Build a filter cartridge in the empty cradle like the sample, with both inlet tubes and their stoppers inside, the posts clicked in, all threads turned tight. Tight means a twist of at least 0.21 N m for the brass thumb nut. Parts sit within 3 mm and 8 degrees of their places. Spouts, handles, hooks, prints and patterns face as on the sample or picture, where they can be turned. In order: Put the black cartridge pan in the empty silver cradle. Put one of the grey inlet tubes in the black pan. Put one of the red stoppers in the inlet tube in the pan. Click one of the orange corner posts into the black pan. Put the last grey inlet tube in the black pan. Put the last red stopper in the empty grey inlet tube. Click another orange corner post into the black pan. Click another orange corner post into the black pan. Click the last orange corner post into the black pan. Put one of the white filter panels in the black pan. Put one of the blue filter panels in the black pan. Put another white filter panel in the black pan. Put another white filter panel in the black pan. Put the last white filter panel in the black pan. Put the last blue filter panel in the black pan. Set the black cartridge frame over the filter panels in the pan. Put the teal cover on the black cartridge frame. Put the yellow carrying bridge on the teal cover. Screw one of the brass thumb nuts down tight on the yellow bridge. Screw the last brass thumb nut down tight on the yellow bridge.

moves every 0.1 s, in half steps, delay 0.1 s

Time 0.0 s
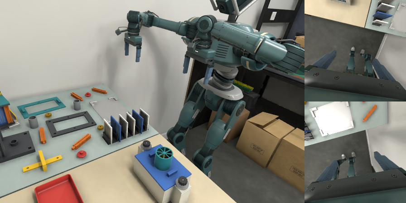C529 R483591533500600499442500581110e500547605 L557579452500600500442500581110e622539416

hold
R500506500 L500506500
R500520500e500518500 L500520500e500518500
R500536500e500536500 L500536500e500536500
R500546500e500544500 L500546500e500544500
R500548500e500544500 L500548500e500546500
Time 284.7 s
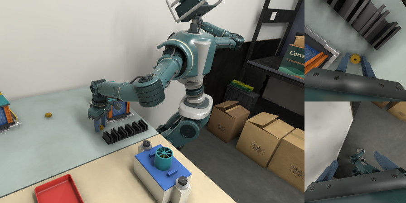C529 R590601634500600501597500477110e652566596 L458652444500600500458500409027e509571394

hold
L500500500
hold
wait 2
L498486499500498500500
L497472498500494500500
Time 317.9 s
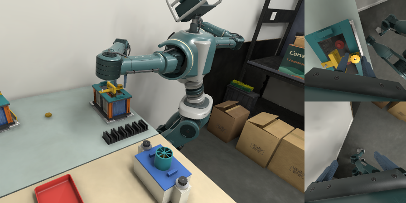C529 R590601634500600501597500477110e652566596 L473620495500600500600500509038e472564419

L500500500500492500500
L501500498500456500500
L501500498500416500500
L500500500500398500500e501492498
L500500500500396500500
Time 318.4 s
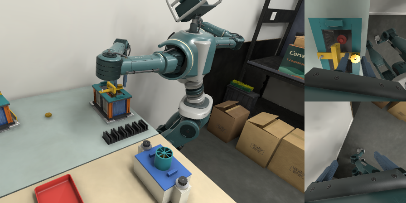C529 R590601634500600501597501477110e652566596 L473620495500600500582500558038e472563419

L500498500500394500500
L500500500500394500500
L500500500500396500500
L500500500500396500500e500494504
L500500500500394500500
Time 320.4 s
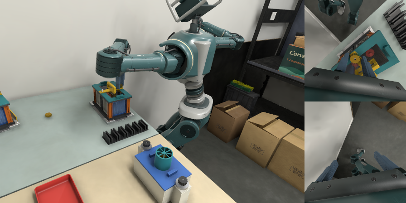C529 R590601634500600501597500477110e652566596 L473620495500600499490500400038e472562419

L500500500500440500500
L500500500500480500500
hold
L500500500500500500462
hold
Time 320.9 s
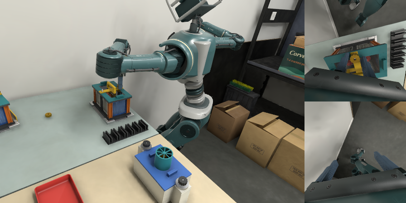C529 R590601634500600501597500477110e652566596 L473620495500600500518500402037e472562419

hold
hold
hold
hold
hold
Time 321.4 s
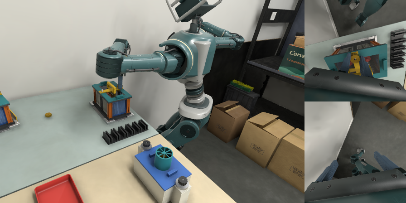C529 R590601634500600501597500477110e652566596 L473620495500600500518500402027e472562419

hold
hold
L500500500500540500500e501494498
L500500500500582500500
L500500500500594500500
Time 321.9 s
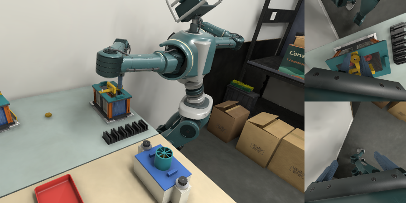C529 R590601634500600501597501477110e652566596 L473620495500600500488500401027e473561419

L500500500500596500500
L500500500500594500500e500500500
L500500500500596500500
L500500500500596500500
L500500500500596500500
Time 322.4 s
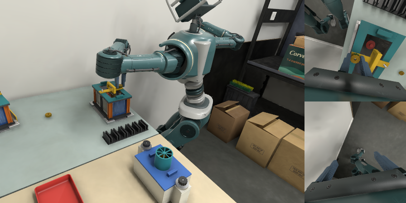C529 R590601634500600501597500477110e652566596 L473620495500600500414500448027e472562419

L500500500500596500500e501494503
L502500501500596500500
L502500501500596500500
L502500501500590500500
L502500501500556500500
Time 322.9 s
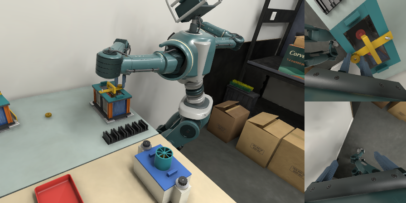C529 R590601634500600501597500477110e652566596 L473620495500600500406500534027e472562419

L502500501500520500500
hold
hold
hold
hold
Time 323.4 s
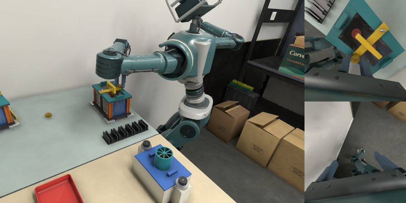C529 R590601634500600501597500477110e652566596 L473620495500600500409500542027e472562419

hold
L502500501500546500500
L502500501500584500500
L502500501500564500500
hold
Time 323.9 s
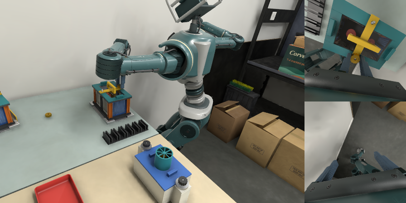C529 R590601634500600501597500477110e652566596 L473620495500600500432500573027e472563419

hold
hold
hold
hold
hold
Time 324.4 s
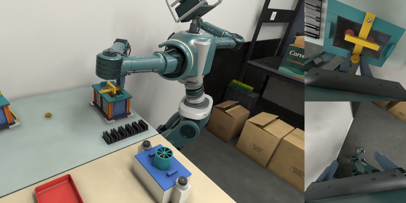C529 R590601634500600501597500477110e652566596 L473620495500600500433500574027e472563419

L500500500500548500500e501492498
L500500500500586500500
L500500500500562500500
hold
hold
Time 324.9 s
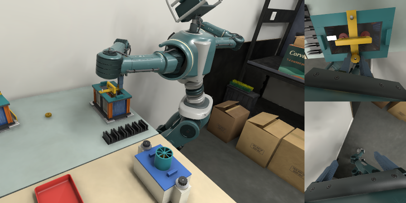C529 R590601634500600501597500477110e652566596 L473620495500600500469500595025e473562419

L500500500500502500500
hold
hold
L500500500500546500500
L500500500500584500500
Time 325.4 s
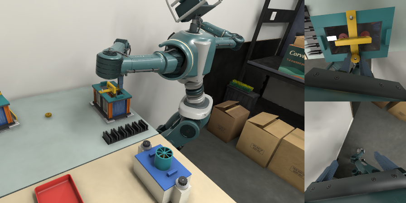C529 R590601634500600501597500477110e652566596 L473620495500600500482500598025e473563419

L500500500500564500500
L499500502500524500500
hold
hold
hold
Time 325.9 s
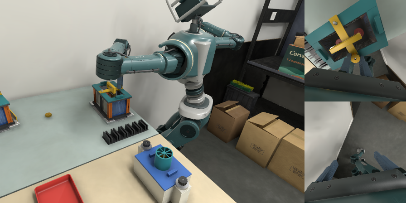C529 R590601634500600501597501477110e652566596 L473620495500600500508500600025e472563419

hold
hold
L499500502500550500500
L499500502500588500500e500494500
L499500502500566500500
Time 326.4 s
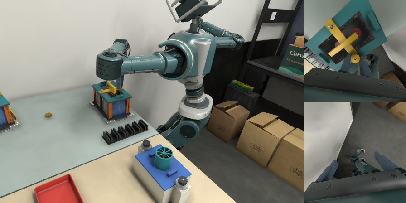C529 R590601634500600501597501477110e652566596 L473620495500600500539500592027e473563419

hold
L502500501
hold
hold
hold
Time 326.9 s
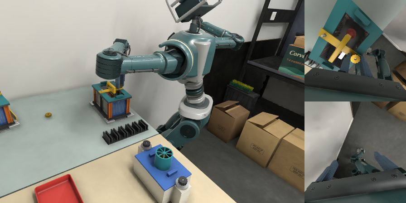C529 R590601634500600501597500477110e652566596 L473620495500600500548500588027e472563419

hold
L502500501500502500511
hold
hold
hold
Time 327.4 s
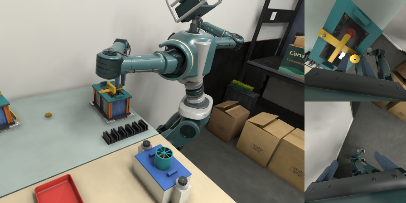C529 R590601634500600501597500477110e652566596 L473620495500600500549500587038e472563419

hold
hold
L498486499
L497470498500496500500
L489456496500488500500
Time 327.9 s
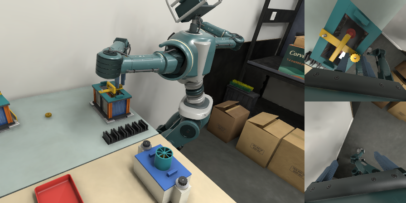C529 R590601634500600501597500477110e652566596 L473616495500600500548500588038e473562419

L476450490502478501500
L459458483500470500500
L444474476500466500508
L435490473500464500500
L428504472500464500500
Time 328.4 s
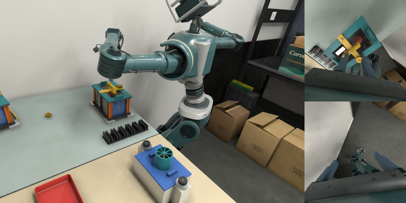C529 R590601634500600501597500477110e652566596 L461607490500600500522500598046e476560416

L429514470500464500500
L431520471500464500500
L429524470500462500500
L430526473499462502500
L433528472499464502500
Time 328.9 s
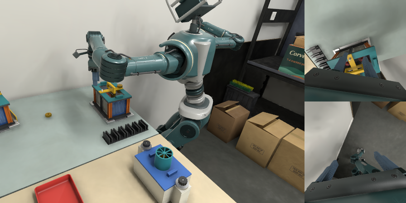C529 R590601634500600501597501477110e652566596 L441613482501600500486500599046e477563415

L433528472500466500500e493500508
L435530473500466500500
L434532475499464502500
L435534473499464502500
L435534473500464500500
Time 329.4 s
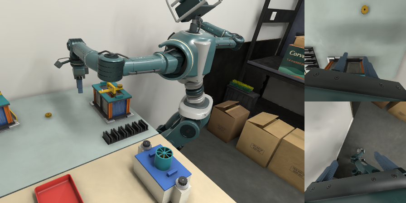C529 R590601634500600501597500477110e652566596 L423621474501600500454500589046e474565418

L435536473500462500500
L436538474499464502500
L436538474499464502500
L436538474499464502500
L436538474500464500500
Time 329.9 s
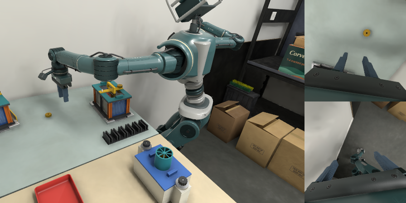C529 R590601634500600501597501477110e652566596 L405632466501600500426501567046e468568425

L442538477502466501500
L448538478501468503500
L455534482499472502500
L468526488500480500500
L481516493499488502500
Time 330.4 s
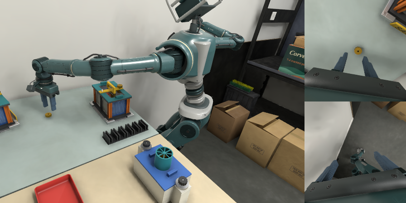C529 R590601634500600501597500477110e652566596 L392641461501600501410500544046e462573436

hold
L498502499
L498500499500500500500
hold
hold
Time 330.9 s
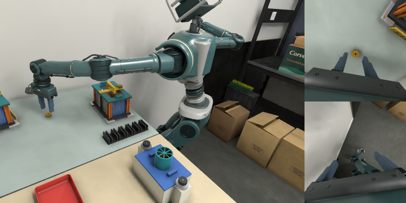C529 R590601634500600501597500477110e652566596 L391642461500600500409500542046e461574438

hold
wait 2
L500516500
L498532499
L498540499
L500538500501500503500
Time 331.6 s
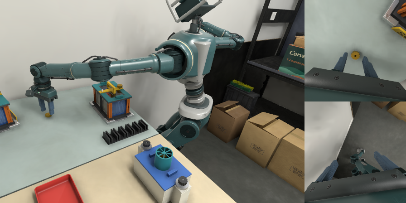C529 R590601634500600501597500477110e652566596 L390648460500600500409500542046e461576439

L502528501
L500516500
hold
hold
L500500500500502500460
